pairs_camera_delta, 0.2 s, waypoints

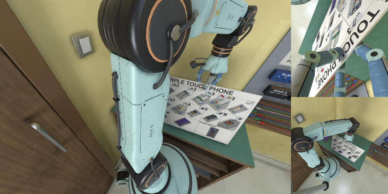R 269 -45 502, 0 73 68, 39 -63 68, 11, tips 0 -1 144, 16 12 150, -16 12 150. Base. Head -97 43. Camera 599, 0 -73 -68

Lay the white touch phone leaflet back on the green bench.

position x=+0 y=+2 z=+4 rotation rx=+0.0 ry=-0.1 rz=+0.1 grip=-1 thumb thumb_x=+0 thumb_y=+13 thumb_z=-9 index index_x=-3 index_y=-8 index_z=-2 middle middle_x=+2 middle_y=-9 middle_z=-2 | base forward=+0 left=+0 turn_left=+0.0
